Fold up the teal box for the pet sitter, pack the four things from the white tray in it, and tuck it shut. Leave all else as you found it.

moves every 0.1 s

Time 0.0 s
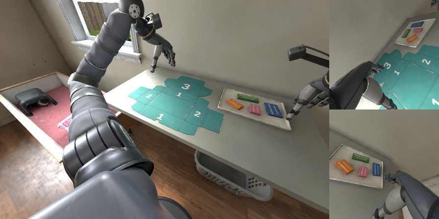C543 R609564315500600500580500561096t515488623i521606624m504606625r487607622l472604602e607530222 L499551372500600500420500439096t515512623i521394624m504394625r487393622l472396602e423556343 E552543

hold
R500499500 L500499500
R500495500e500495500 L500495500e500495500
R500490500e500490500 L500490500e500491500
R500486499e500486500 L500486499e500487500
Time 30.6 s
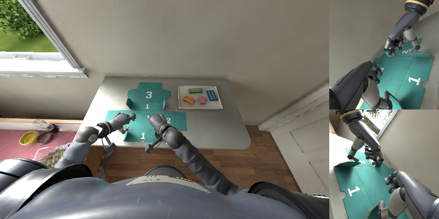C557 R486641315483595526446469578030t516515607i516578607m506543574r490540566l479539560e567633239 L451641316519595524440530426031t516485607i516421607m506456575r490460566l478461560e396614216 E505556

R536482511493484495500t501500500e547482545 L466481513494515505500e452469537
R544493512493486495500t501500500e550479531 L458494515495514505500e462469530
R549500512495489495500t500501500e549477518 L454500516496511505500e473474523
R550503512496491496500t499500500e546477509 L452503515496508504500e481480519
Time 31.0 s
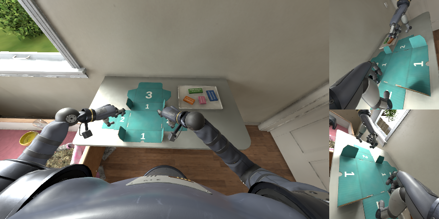C557 R501637319486598515431479569030t516515607i516578607m506543574r490540566l479539560e588624253 L436637321515598514425520437030t516484607i516421607m506456575r490460566l478461560e379602229 E505556

R549508512496493497500 L453507514496507504500e487486516
R547512511497494497500 L454512513497506504500e492490515
R543520509497495497500 L457520512498504503500
R538527507498497497500 L463527509498503502500
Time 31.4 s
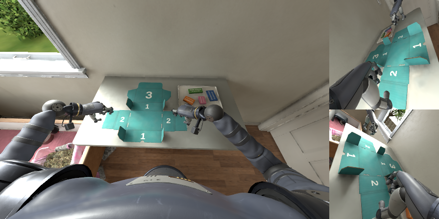C557 R522641323490599509423486562030t515515607i516578607m506543574r490540566l479539560e604615252 L415641327511599508418513444030t516484607i516421607m506456575r490460566l478461560e376597236 E505556

R527529504499498498500 L474529505499502502500
R517526502 L484526503
R508516500 L493516501
L498505500
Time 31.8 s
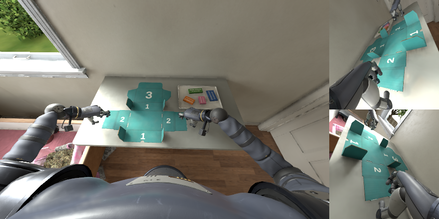C557 R533653325491599507421489560030t515515607i516578607m506543574r490540566l479539560e608613248 L405653329509599506417511446030t516484607i516421607m506456575r490460566l478461560e377600238 E505556

hold
hold
R500510500 L501510500500501500500
R501519500 L502519500
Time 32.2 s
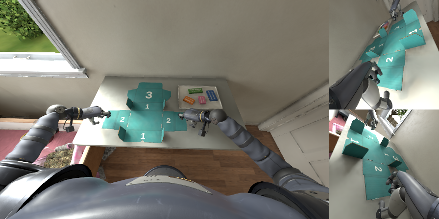C557 R533656325492599507421489560030t515515607i516578607m506543574r490540566l479539560e608614248 L405656330509599506416511446030t516484607i516421607m506456575r490460566l478461560e378601239 E505556

R501518499 L502518500
R500511499 L501511500
R497505500 L503505500
R494502500 L506502500
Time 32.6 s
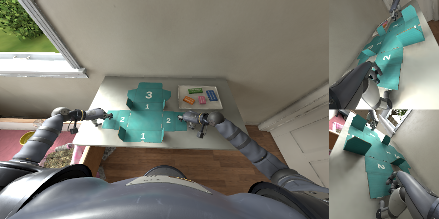C557 R532660325491599507421489560030t515515607i516578607m506543574r490540566l479539560e607615247 L406660330509599506416511446030t516484607i516421607m506456575r490460566l478461560e380603239 E505556

R491501500t501500500 L509501500
R491500501 L509500500
R494499501 L507499499
R495498500 L505498500
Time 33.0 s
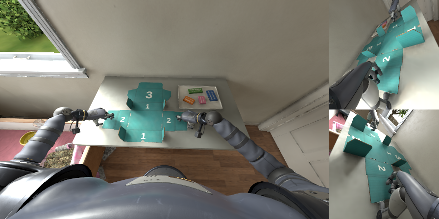C557 R531660325492599507421490560032t514513608i516578607m506543574r490540566l479539560e605616248 L409660330508599506416510446033t513487608i516421607m506456575r490460566l478461560e380603239 E505556

R495494500t503503499 L504494500t504498498
R496490500 L504491500t504497498
R496491500t505504498 L505493499t505496498
Lt505496498
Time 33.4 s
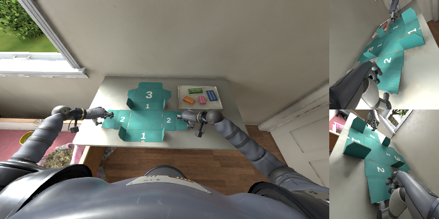C557 R531657325492599507421490560032t513513608i516578607m506543574r490540566l479539560e606615248 L409657330508599506416510447033t513487608i516421607m506456575r490460566l478461560e379602239 E505556

Rt506505498 Lt506496497
Rt506505497 Lt506496497
R495498499t506505497 L504499499t507496497
R492491499t506505497 L507492499t507496497
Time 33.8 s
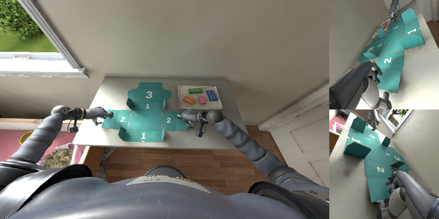C557 R531657325493599507420490560030t514515608i516578607m506543574r490540566l479539560e606615248 L408656330508599506416510447031t514485607i516421607m506456575r490460566l478461560e379602239 E505556

R488482500 L511484499t507496497
R482477500t507504497 L517479499
R476476500500501502500 L522479498500499498500
R471482500502501506500t507504497 L528484498502499495500
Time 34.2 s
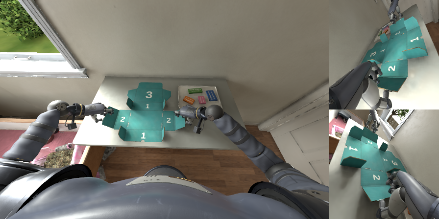C557 R525646326491599508421488560028t516517606i516578607m506543574r490540566l479539560e604615253 L414646330509599507416511447028t516482606i516421607m506456575r490460566l478461560e376599240 E505556

R467490500505500509500 L531492499504499491500t506498498
R465498500506500509500 L533499498505499489500t505501499
R465503500506501509500t503497500 L532503498505500489500t503504500
R467506500506501510500t502494501 L532506498506500490500t502506501
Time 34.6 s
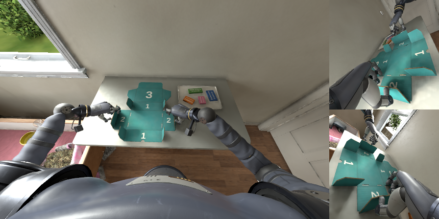C557 R510643326478596516423473558024t520521605i516578607m506543574r490540566l479539560e597620252 L428643329523596514419527448026t520479605i516421607m506456575r490460566l478461560e380604236 E505556

R469508500507501509500t500493502 L531508498506499490500t500508502
R473507500505500506500t500494501 L528508498504499493500t500506501
R477511499t499495501 L524511498502500498500t499505500
R482514500t498496500 L519513499t498503500
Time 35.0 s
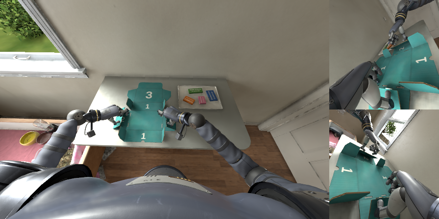C557 R499647326471593521426464556030t520515607i516578607m506543574r490540566l479539560e589625250 L440647329530594519421535449032t520485607i516421607m506456575r490460566l478461560e387611233 E505556

R486515501t497497500 L514514500t497502499
R491512501t497499499 L509513500
R495505500t497499499 L505506499500501499500t498501499
R500484499501496500500t498500499e503497507 L499484500500504500500t498501499
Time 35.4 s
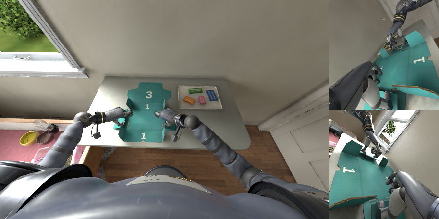C557 R496650326471593521425464556031t516514607i516578607m506543574r490540566l479539560e585626249 L443650328531593519421536450032t516486607i516421607m506456575r490460566l478461560e390613233 E505556

R505463499500491500500e513489519 L495463500500509500500t499500499
R511456501500487500500 L490456501500513500500t499500499
R515461501500485500500t500500499 L486461501500515500500
R515472501500485500500t500501499 L485472502500514500500t500499500
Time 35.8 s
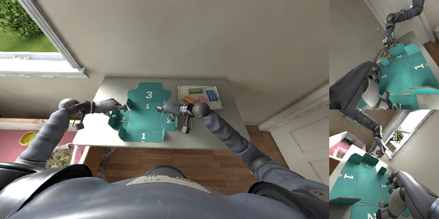C557 R500633326468593516416464540031t515515607i516578607m506543574r490540566l479539560e594619259 L439633328533593513413536467031t515485607i516421607m506456575r490460566l478461560e382606240 E505556

R513483501500488500500t501501500 L488483501500512500500
R507492500499493500500 L493492501500507499500
hold
R500500500 L500500499
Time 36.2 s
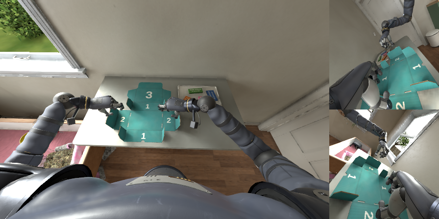C557 R503630326466593512412464532030t516516607i516578607m506543574r490540566l479539560e598614264 L436630328535593510410536475030t515484607i516421607m506456575r490460566l478461560e380604245 E505556

hold
hold
Lt501502504i500497506m500500504r500500501
Lt503509512i501489514m499499520r500501514l501501504
Lt502518516i502479516m498478541r499489540l501500525
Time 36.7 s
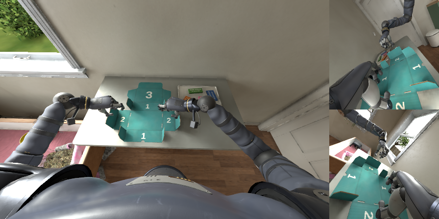C557 R503630326466593512412464532030t516516607i516578607m506543574r490540566l479539560e598614264 L436630328535593510410536475033t516486610i516419611m506457577r490460566l478461560e380604245 E505556

Lt500524511i504478509m498445544r495455554l497476545
L500500500t498518504i505487503m499447529r498437540l492442539
Lt499509500m500463509r499446515l492438517
Lt498504499i502499500m500482500l496461499
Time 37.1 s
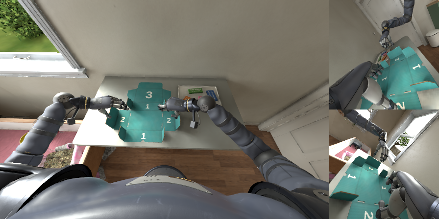C557 R503630326466593512412464532030t516516607i516578607m506543574r490540566l479539560e598614264 L436630328535593510410536475096t516511623i521395624m504403626r487404624l472412609e380604245 E505556

Lr500489498l500484494
Lr500496499
Ll500496498
Rt500499501i500501503m500500501
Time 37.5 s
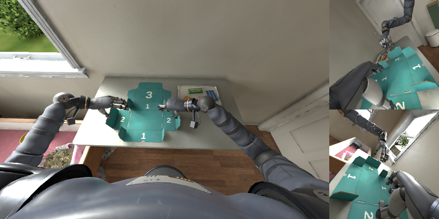C557 R503630326466593512412464532030t516516607i516578608m506543574r490540566l479539560e598614264 L436630328535593510410536475096t515512623i521395624m504394625r487393621l472396602e380604245 E505556

Rt501495508i500507511m499501513r500499505l500499501
Rt503486515i502518516m498515536r499503528l501498516
Rt500478514i503523512m498547547r496530552l499512540
Rt497478507i505517505m499559535r497559548l494545546
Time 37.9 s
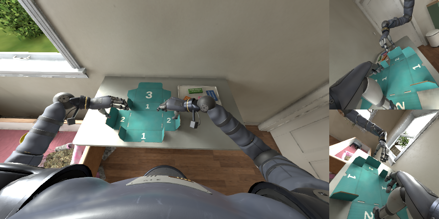C557 R503630326466593512412464532073t518498623i518601624m504571620r488553609l479541590e598614264 L436630328535593510410536475096t515512623i521395624m504394625r487393621l472396602e380604245 E505556

Rt499486502i504508501m500547515r499557526l492565525
Rt499495500m500522501r501535505l492553502
Rt499498500i501501500m500508499r501517498l499523494
Rl500508496
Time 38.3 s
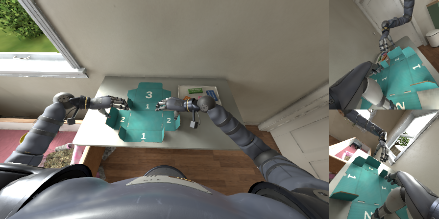C557 R503630326466593512412464532096t515488623i521606624m504606625r488604622l471602604e598614264 L436630328535593510410536474096t515512623i521395624m504394625r487393621l472396602e380604245 E505556

hold
hold
hold
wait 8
R504500500502499500500t500507502i500498501m500497501r500497500l501498501 L496500500502501501500t500494502i500504501m500502500r500503500l500502501
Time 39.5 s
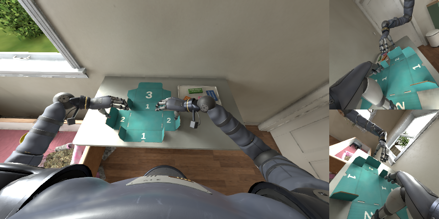C557 R503630326466593512412464532096t515488623i521606624m504606625r488606621l471604602e598614264 L436630328535593510410536474096t515512623i521395624m504394625r487393621l472396602e380604245 E505556

R509499500504498499500t500510501i500495501m500494500r500494500l501497502 L492500501504502502500t500489502i500509501m500505500r500505500l500503502
R511499500505498498500t500509501 L490500501504503502500i500509501r500505500
R511500501505498497500t500505500i500494500m500496500r500494500l500498501 L490499501504503502500t500495500i500506500m500505500r500505500
R510501501504497497500t500505500i500495500m500495500r500494500l500496502 L490499501505502502500t500497500i500506500m500505500r500505500l501503502
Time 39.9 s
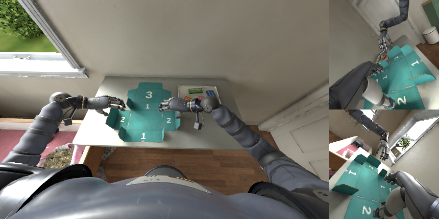C557 R507629326468593517411465527087t515498624i521600625m504601625r488600621l473601604e601613262 L432629329533593515409535480085t515502625i521404625m504399625r487399621l472398604e380603244 E505556

R510500500504497498500t500505500i500495500m500495500r500494500l500496502 L490500501505502502500t500497500i500506500m500505500r500505500l501504502
R511500500504497498500t500505500i500494500m500495500r500494500l500495502 L490500501504502502500t500496500i500506500m500505500r500505500
R511500500505497498500t500505500i500495500m500495500r500494500l500495502 L490500500504503503500t500496500i500506500m500505500r500505500l500502501
R510500501505498498500t500505500i500495500m500495500r500494500l500495502 L491500500505503503500t500496500i500506500m500505500r500506500l500503502
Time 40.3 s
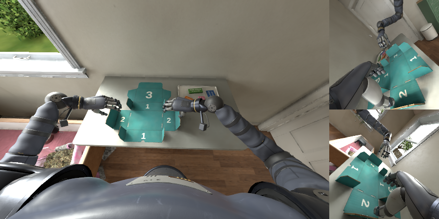C557 R512630327471593522408466521074t515503624i521592625m504594625r488592621l473592608e605611261 L427630329530593520407533486074t515498625i521412625m504405625r488406621l472402606e379602243 E505556

R510501501504498498500t500505500i500494500m500495500r500494500l499494501 L491501501505502502500t500496500i500506500m500505500r500506500l500504502
R510501501504497498500t500505500i500494500m500495500r500494500l499496500 L490501501504502502500i500506500m500505500r500505500l500504502
R510501500505497498500t500504500i500495500m500495500r500495500l500497500 L490501501504503502500t500497500i500505500m500505500r500505500l500505502
R510501500505498498500t500504500i500495500m500495500r500495500l500501499 L491501501505503502500t500497500i500505500m500505500r500505500
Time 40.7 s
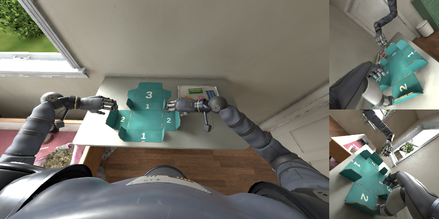C557 R516630327472592528407468515062t515509624i521585625m504588625r488585621l473583611e608609259 L423630330528593525405531492064t515494625i521419625m504412625r488413621l472408608e379602242 E505556

R511502501504498498500t500504500i500495500m500495500r499495500l499503498 L491502501505502502500t500497500i500505500m500505500r500505500l500504501
R510503501504497498500t500504500i500495500m500495500r499495500l499503498 L491502501504502502500t500497500i500505500m500505500r500505500l500505500
R510503501504497497500t500504500i500495500m500495500r500495500l499508498 L491503501504502502500t500496500i500505500m500505500r500505500l500504500
R509504500504498497500t500504500i500495500m500495500r500495500 L492504501504502502500i500505500m500505500r500505500l500505500
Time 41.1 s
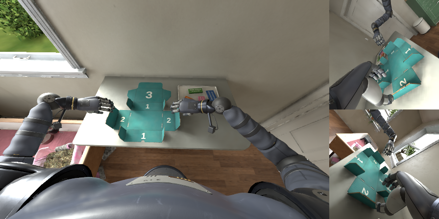C557 R521631328475591533405470509052t515514624i521579625m504582625r487579621l473584611e611607257 L419631331526591531404529497054t515490625i521425625m504418625r488419621l473414609e379602242 E505556

R508504500504498498500t500504500i500495500m500495500r500495500 L493505500504502502500t500496500i500505500m500505500r500505500l500505500
R507505500504498499500t500504500i500495500m500495500r500495500 L494505500504502501500t500496500i500504500m500505500r500505500l500505500
R505506501503498499500t500504500i500495500m500495500r500495500 L495506500503502501500t500496500i500504500m500505500r500505500l500505500
R503509501502498499500t500504500i500495500m500495500r500496500 L497509501502502501500t500495500i500504500m500505500r500505500l500505500
